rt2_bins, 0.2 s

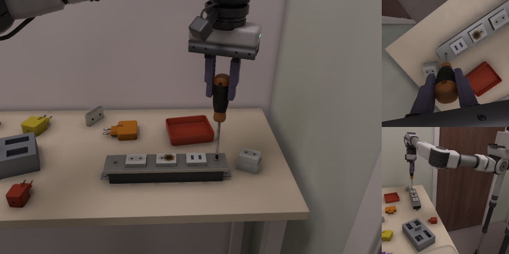R 771 -166 196, 0 0 -100, 0 100 0, 28. Base. Camera 208 -280 474, 81 24 -53, 30 -95 2

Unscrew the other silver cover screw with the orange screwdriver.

0 128 127 128 128 129 213 212 128 128 128
